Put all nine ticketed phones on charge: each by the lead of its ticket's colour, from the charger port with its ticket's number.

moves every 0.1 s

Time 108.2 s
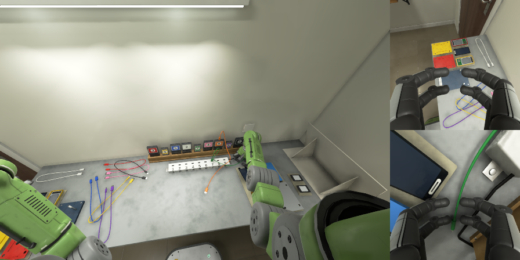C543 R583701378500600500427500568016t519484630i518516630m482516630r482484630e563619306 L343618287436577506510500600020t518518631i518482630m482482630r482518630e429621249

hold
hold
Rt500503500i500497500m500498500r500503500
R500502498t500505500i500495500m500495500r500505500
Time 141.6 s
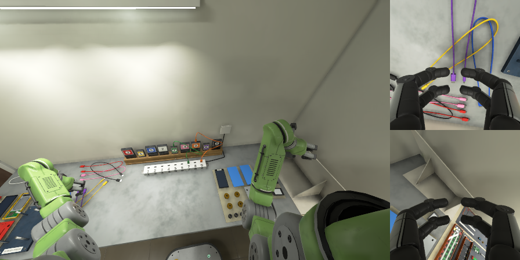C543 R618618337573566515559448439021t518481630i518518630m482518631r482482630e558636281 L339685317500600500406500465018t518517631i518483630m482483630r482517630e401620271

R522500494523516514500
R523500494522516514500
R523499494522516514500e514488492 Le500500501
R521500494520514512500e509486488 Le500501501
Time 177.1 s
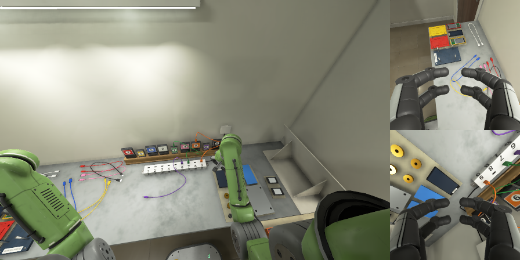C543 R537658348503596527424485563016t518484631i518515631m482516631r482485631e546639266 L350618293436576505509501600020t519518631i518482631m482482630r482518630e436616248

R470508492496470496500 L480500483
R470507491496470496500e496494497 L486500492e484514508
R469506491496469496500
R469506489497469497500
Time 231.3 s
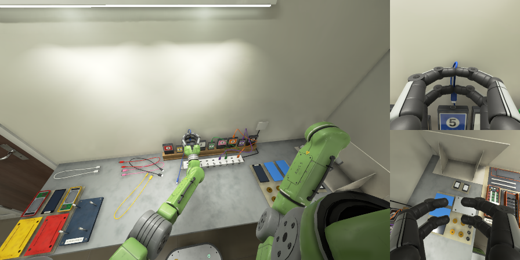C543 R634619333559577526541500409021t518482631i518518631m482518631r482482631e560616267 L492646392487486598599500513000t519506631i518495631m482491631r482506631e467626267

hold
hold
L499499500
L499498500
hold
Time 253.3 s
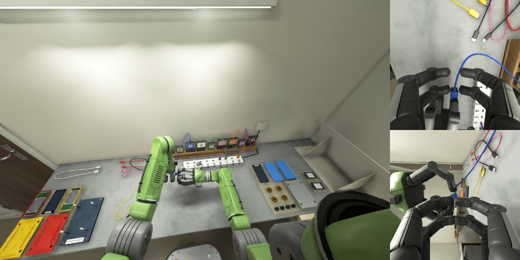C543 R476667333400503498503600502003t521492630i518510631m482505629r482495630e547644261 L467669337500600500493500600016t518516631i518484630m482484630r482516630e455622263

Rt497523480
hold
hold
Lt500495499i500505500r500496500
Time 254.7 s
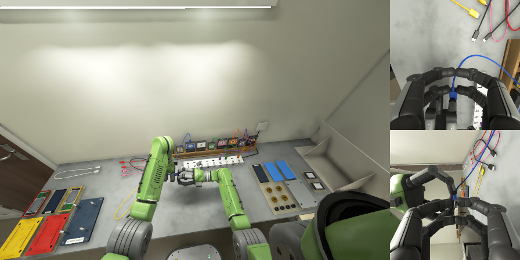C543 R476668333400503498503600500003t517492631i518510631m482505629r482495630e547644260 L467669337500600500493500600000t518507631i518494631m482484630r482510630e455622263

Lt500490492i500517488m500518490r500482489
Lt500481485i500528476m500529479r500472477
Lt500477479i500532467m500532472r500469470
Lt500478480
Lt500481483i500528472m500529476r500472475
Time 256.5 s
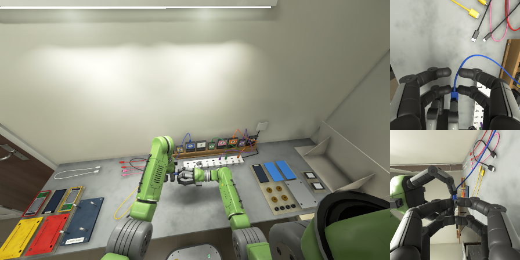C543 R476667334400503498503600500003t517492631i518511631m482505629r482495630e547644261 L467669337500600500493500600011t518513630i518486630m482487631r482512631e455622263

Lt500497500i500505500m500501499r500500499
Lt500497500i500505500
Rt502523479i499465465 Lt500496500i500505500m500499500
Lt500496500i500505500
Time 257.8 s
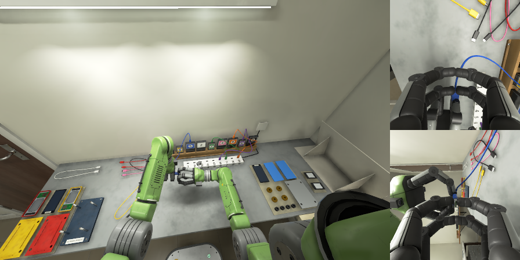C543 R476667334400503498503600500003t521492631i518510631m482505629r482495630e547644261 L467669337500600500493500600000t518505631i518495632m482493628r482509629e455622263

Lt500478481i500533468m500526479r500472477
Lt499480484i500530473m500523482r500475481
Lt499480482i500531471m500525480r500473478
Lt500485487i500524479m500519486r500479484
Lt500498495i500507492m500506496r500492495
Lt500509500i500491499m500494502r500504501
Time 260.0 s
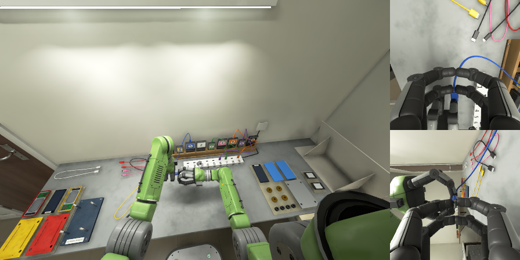C543 R476667334400503498503600500003t516491631i518510631m482505629r482495630e547644261 L467669337500600500493500600000t518507632i518494632m482490631r482507632e455622263

Lt500495499
Lt500494499
Rt503524479 Lt500495496i500509494m500506497r500494497
Lt500488490i500520485m500516490r500483489
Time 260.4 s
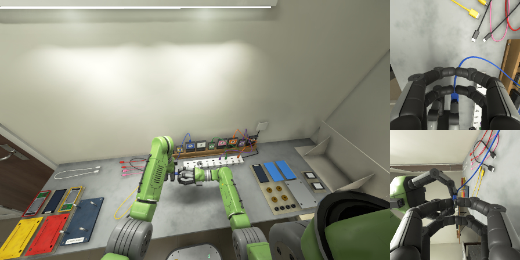C543 R476667334400503498503600500003t519491631i518510631m482505629r482495630e547644261 L467669337500600500493500600000t518505632i518494633m482492630r482508631e455622263

Lt500486488i500523482m500519487r500480486
Lt500488491i500520486m500515491r500483489
Lt500488491m500516490
Li500521485r500483488
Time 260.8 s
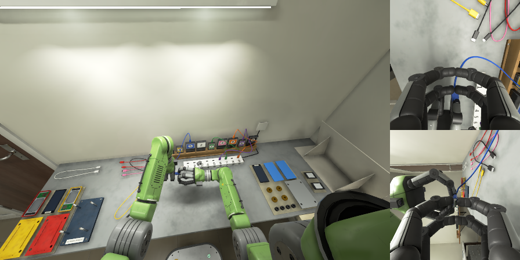C543 R476667334400503498503600500003t521492631i518510631m482505629r482495630e547644261 L467669337500600500493500600000t518505631i518495632m482492630r482507631e455622263

Lt500487490i500522484m500517489r500482487
Lm500518488r500481487
Lt500486490i500523483r500480486
Lt500486489i500523482m500519487r500480485
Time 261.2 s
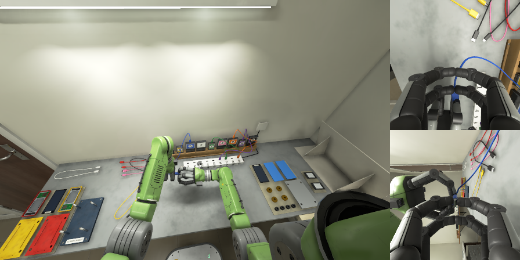C543 R476667334400503498503600500003t521492631i518510631m482505629r482495630e547644261 L467669337500600500493500600000t518505631i518495632m482492630r482507630e455622263

Lt500485488i500524481m500520486r500479484
Lr500478484
Lt500484488i500525480m500521485
Rt497524479i501465465 Lt500484487i500526479m500522484r500477483
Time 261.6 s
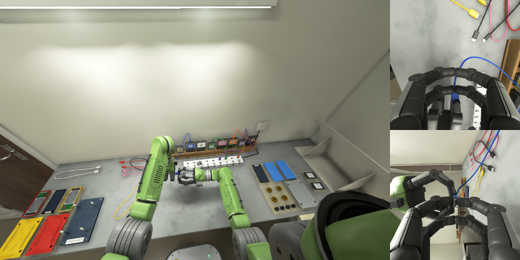C543 R476667334400503498503600500003t521492631i518510631m482505629r482495630e547644261 L467669337500600500493500600000t518505631i518495632m482492630r482507630e455622263

Lm500523483r500477482
Rt498521482i501468472m500471474r500529474 Lt500483486i500527477r500476481
Rt501510493i501484490m500486491r500515491 Lm500524482
Rt503500500i500499500m500499500r500501500 Li500528476m500524481r500475480
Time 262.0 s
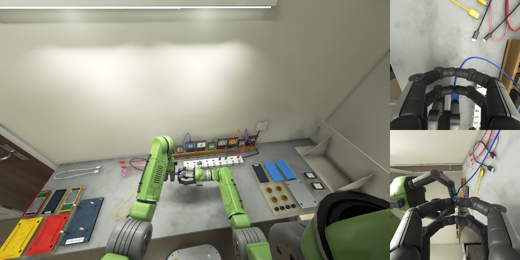C543 R476667334400503498503600500003t519492631i518510631m482505630r482495630e547644261 L467669337500600500493500600000t518505631i518495632m482492630r482507630e455622263

Rt502498500i500501500m500501500r500499500 Lt501482485m500525480r500475479
Rt501497500r500499499 Li500529475m500526480r500474479
R499500498t501497500i500502500m500501499r500499499 Lt500481484i500529474m500526479r500474478
Rt500496500i500505500m500504499r500496499 Li500530473m500527478r500473477
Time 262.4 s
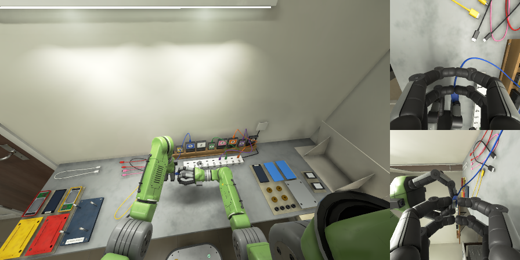C543 R476667334400503498503600500008t520488632i518512631m482507630r482493630e547644261 L467669337500600499493501600000t518505631i518495632m482492630r482507630e455622263

Rt499491500i500507499m500510500r500490500 Lt500480483
Rt499493500m500510501 Li500531472m500528477r500472476
Rt499497499i500503500r500493501 Lt500480482i500531471m500528476r500471475
Rt499501499i500501500 Lt500479482i500532470m500529475r500471474
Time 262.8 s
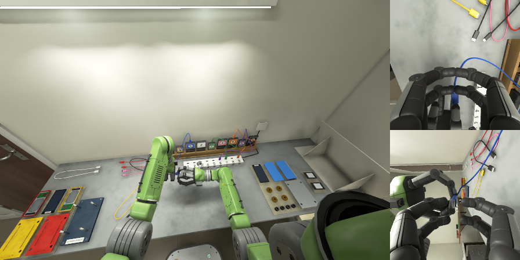C543 R476667334400503498503600500021t519481631i518518630m482517630r482484630e547644261 L467669337500600500493500600000t519504631i518496632m482492630r482506630e455622263

Lt500479481i500532469
R501499499r500499500 Lt500478481m500530474r500470473
R508499499 Lt500478480i500533468m500530473r500470472
R519499499 Li500533467m500531472r500469471
R534497499500501498500 Lt500477479i500534466
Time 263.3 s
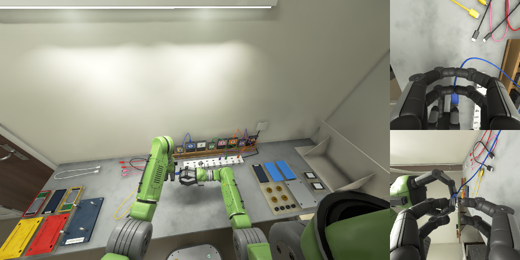C543 R480667334400503498503600500020t519482631i518518631m482518630r482482631e547644261 L467669337500600500493500600000t518504631i518496632m482492630r482506630e455622263

R547495500501502496500 Lm500531471r500468470
R555488500503505490500 Lt500477478i500535464m500532470r500468469
R559480501506508484500 Lt500476478m500532469r500468468
R558472503507510480500 Li500535463m500533469r500467468
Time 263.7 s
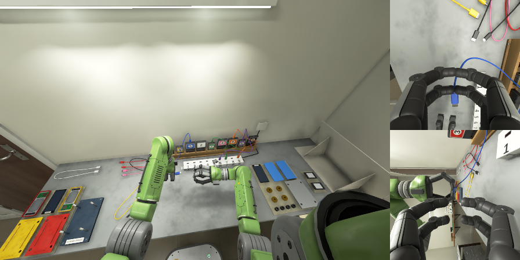C543 R501663335401516506516599504020t519482631i518518631m482518630r482482631e549642256 L467669337500600500493500600000t518504631i518496632m482492630r482506630e455622262

R556467506507512479500 Lt501476477i500535462m500533468r500467467
R553463508507513479500 Lt501476477
R551461509506514479500
R550459510506514479500
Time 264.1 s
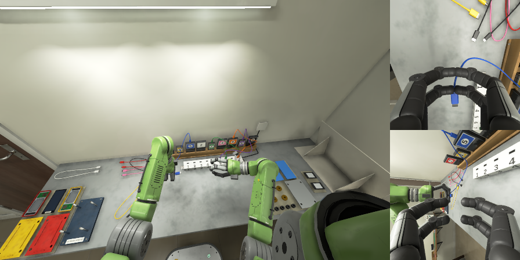C543 R524650339413542526545589507020t519482631i518518631m482518630r482482631e549638253 L467669337500600500493500600000t519504631i518496631m482492630r482506630e455622263

R549458509507515479500
R549458508507517479500
R549459506506518479500
R550460503506520479500
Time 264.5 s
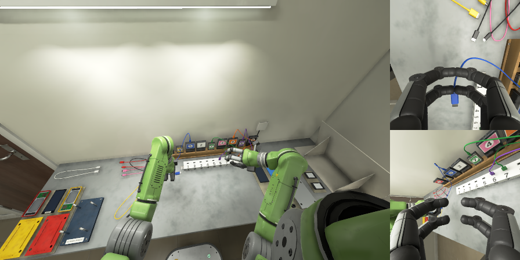C543 R545634343437561548570571501020t519482631i518518631m482518630r482482631e551633255 L467669337500600500493500600000t519504631i518496631m482492630r482506630e455622263

R551462500505521479500
R553467497504522479500
R554472493502523479500e502490501
R557480490500524480500e501492500
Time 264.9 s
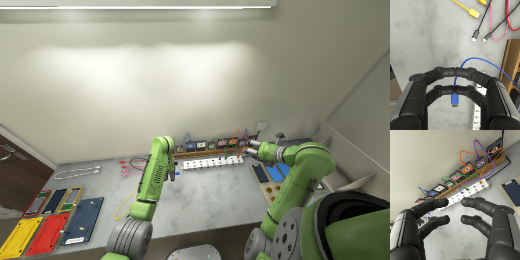C543 R568621343474571566585549481020t519482631i518518631m482518630r482482631e552629256 L467670337500600499493501600000t519504631i518496631m482492630r482506630e455622263

R558486487498525481500
R560493485496526482500
R560496485494526483500
R561498487492527485500
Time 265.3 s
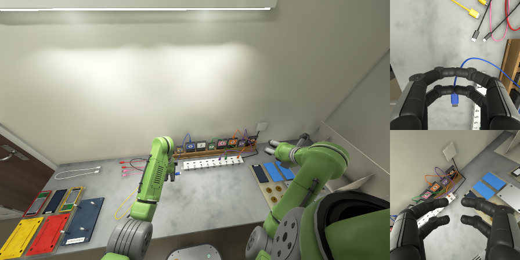C543 R593619338515576564582526449020t519482631i518518631m482518630r482482631e554629258 L467670337500600500493500600000t519504631i518496631m482492630r482506630e455623263

R561499489491527487500
R559500491491528489500
R556500493492529490500
R547500496493526492500
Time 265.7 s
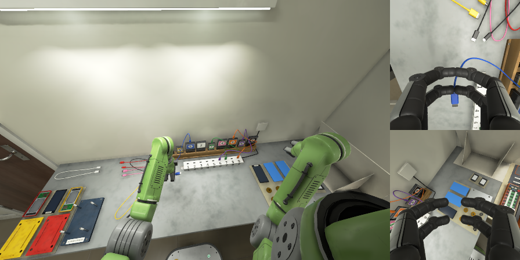C543 R618619334547578542559508419020t519482631i518518631m482518630r482482631e559627266 L467670337500600500493500600000t519504631i518496631m482492630r482506630e455623263

R538499498494522494500
R529499499496514496500
R522498499
R513498498
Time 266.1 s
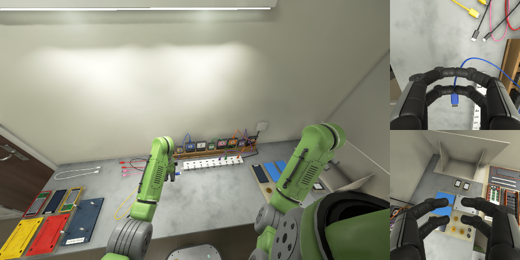C543 R631619333558577526541500409020t519482631i518518631m482518630r482482631e564625273 L467670337500600500493500600000t519504631i518496631m482492630r482506630e454623262

R505499498
hold
hold
hold
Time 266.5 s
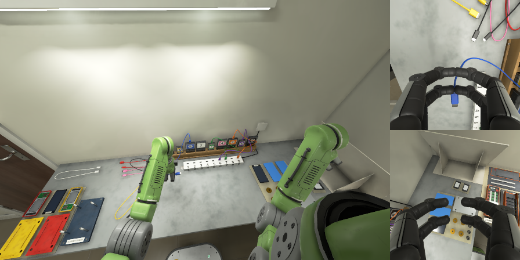C543 R634619334559577526541500409020t519482631i518518631m482518630r482482631e565625273 L467670337500600500493500600000t519504631i518496631m482492630r482506630e454623263

hold
hold
R498498499
hold
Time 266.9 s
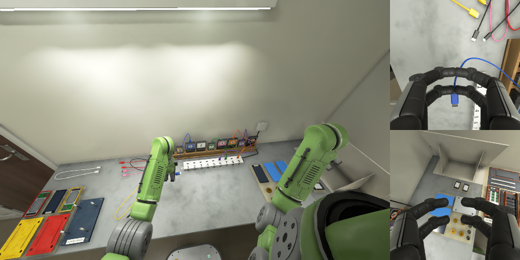C543 R633619334559577526541500409020t519482631i518518631m482518630r482482631e565625273 L467670337500600500493500600000t519504631i518496631m482492630r482506630e454623262

hold
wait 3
B500498500
B500496500
B500494500
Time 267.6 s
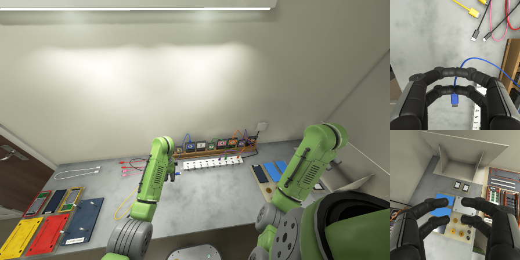C543 R633619334559577526541500409020t519482631i518518631m482518630r482482631e565625273 L467670337501600500493500600000t519504631i518496631m482492630r482506630e455623263

B500492500
B499491500
B499490500
B499490500
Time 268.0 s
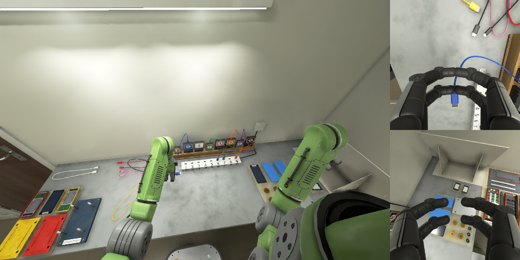C543 R633619334559577526541500409020t519482631i518518631m482518630r482482631e565625273 L467670337500600500493500600000t519504631i518496631m482492630r482506630e454623262

B500490500
B500490500
B500489500
B499489500
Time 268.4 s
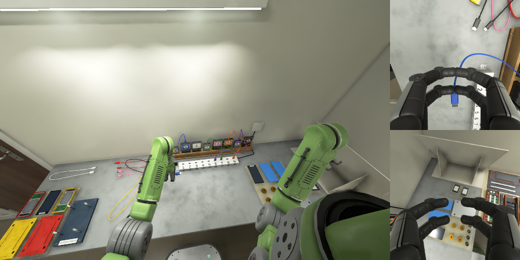C543 R633619334559577526541500409020t519482631i518518631m482518630r482482631e565625273 L467670337500600500493500600000t519504631i518496631m482492630r482506630e455623263

B499490500
B500491500
B500492500
B500493500
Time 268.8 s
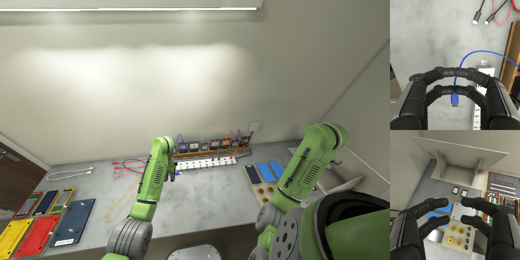C543 R633619334559577526541500409020t519482631i518518631m482518630r482482631e564625273 L466670337500600500493500600000t519504631i518496631m482492630r482506630e454623263

B500494500
B500496500
B500498500
hold
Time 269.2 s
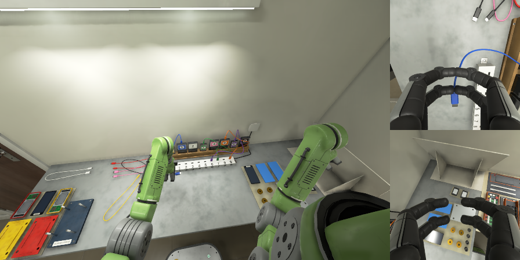C543 R633619334559577526541500409020t519482631i518518631m482518630r482482631e564625273 L466670337500600500493500600000t519504631i518496631m482492630r482506630e454623262

B500499500
B499497500
B499495500
B500494500
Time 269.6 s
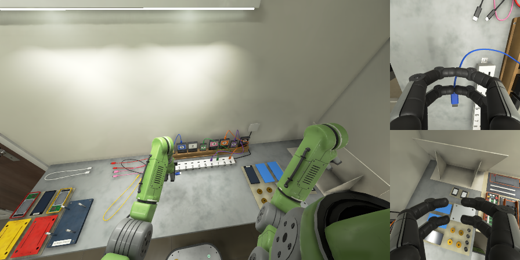C543 R633619334559577526541500409020t519482631i518518631m482518630r482482631e565625273 L467670337501600500493500600000t519504631i518496631m482492630r482506630e455623263

B500493500
B500492500
B500491500
B500490500
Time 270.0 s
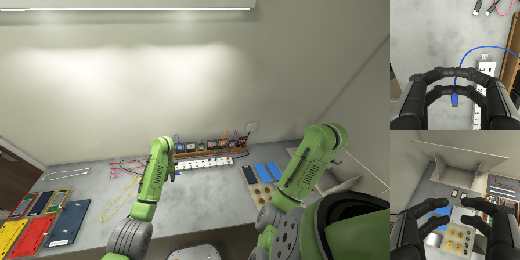C543 R633619334559577526541500409020t519482631i518518631m482518630r482482631e565625273 L467670337500600500493500600000t519504631i518496631m482492630r482506630e454623263

B499489500
B499489500
B499489500
B500490500
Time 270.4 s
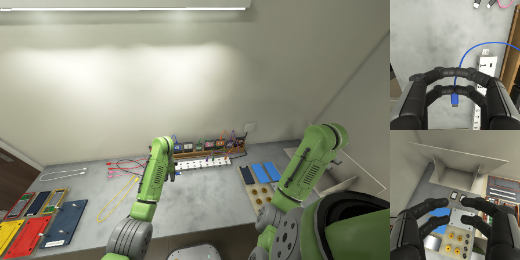C543 R633619334559577526541500409020t519482631i518518631m482518630r482482631e565625273 L467670337500600500493500600000t519504631i518496631m482492630r482506630e454623263

B500490500
B500491500
B499492500
B500493500
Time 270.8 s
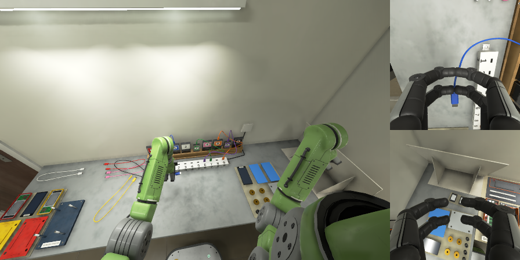C543 R633619334559577526541500409020t519482631i518518631m482518630r482482631e564625273 L466670337500600500493500600000t519504631i518496631m482492630r482506630e454623262

B500494500
B500496500
hold
B500499500
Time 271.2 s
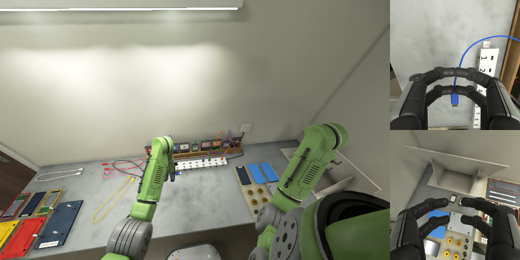C543 R633619334559577526541500409020t519482631i518518631m482518630r482482631e564625273 L466670337500600500493500600000t519504631i518496631m482492630r482506630e454623262

B500498500
B500496500
B500494500
B499492500
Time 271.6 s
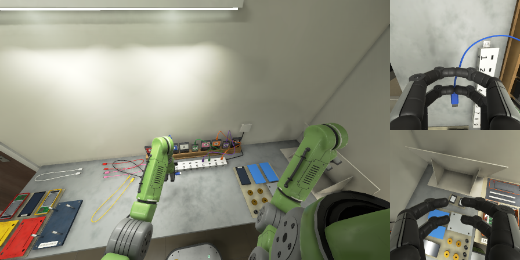C543 R633619334559577526541500409020t519482631i518518631m482518630r482482631e565625273 L467670337501600500493500600000t519504631i518496631m482492630r482506630e455623263

B499490500
B500490500
B500490500
B500491500
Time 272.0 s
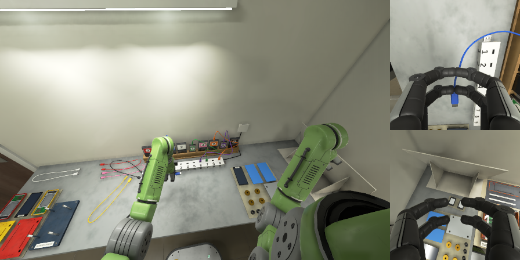C543 R633619334559577526541500409020t519482631i518518631m482518630r482482631e564625273 L466670337500600500493500600000t519504631i518496631m482492630r482506630e454623263

B499492500
B500493500
B500495500
hold
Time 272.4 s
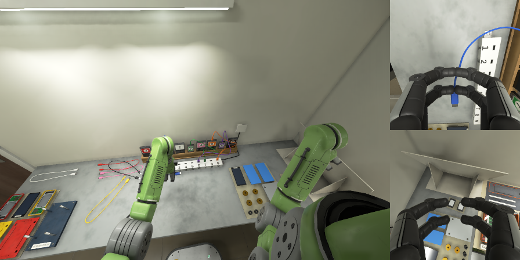C543 R633619334559577526541500409020t519482631i518518631m482518630r482482631e564625273 L466670337500600500493500600000t519504631i518496631m482492630r482506630e454623263

hold
hold
hold
hold
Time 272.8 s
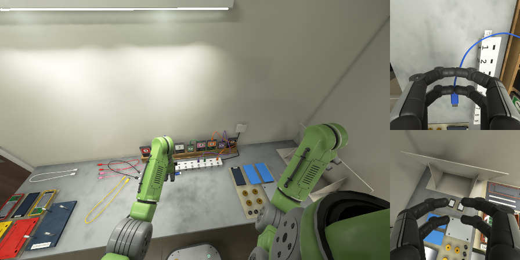C543 R633619334559577526541500409020t519482631i518518631m482518630r482482631e565625273 L467670337500600500493500600000t519504631i518496631m482492630r482506630e455623263

hold
L504499501502502504500
L507498503505504509500
L511497506508507514500
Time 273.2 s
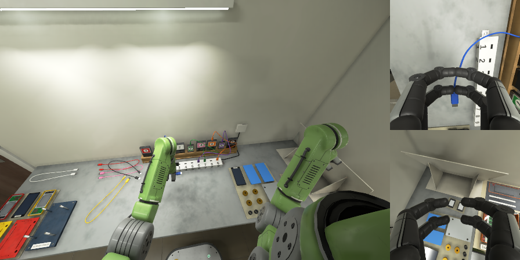C543 R633619334559577526541500409020t519482631i518518631m482518630r482482631e565625273 L468670338495600503496497600000t519504631i518496631m482492630r482506630e456623262

L515497508510510518500
L518497510512511522500
L519497511514512524500
L519497512515513523500
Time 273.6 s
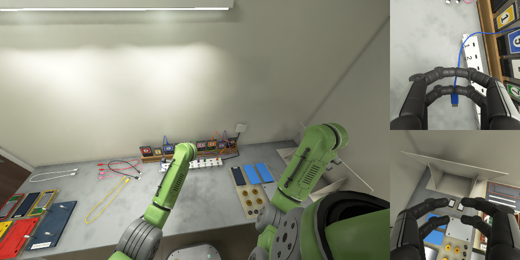C543 R633619334559577526541500409020t519482631i518518631m482518630r482482631e565625273 L474669343467592521514483598000t519504631i518496631m482492630r482506630e462624261

L519498512515514523500
L519500511516514522500
L518501510516514522500
L518501511517515521500
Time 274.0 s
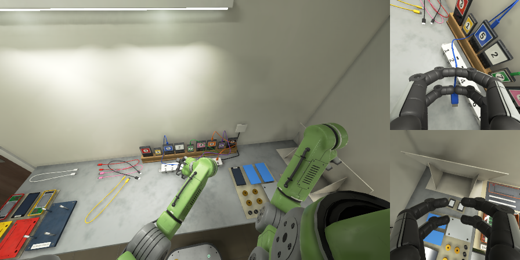C543 R633619334559577526541500409020t519482631i518518631m482518630r482482631e564625273 L480668348449574544536472589000t519504631i518496631m482492630r482506630e468628258

L518501511517516521500
L517503511516517520500
L516503511516517520500
L514504512516518519500
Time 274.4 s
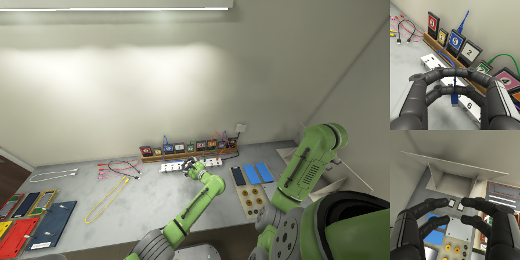C543 R633619334559577526541500409020t519482631i518518631m482518630r482482631e564625273 L488668355444545570564469571000t519504631i518496631m482492630r482506630e470633255

L512505513515519519500
L510506515514520519500
L507507517514521519500
L503508519512521518500
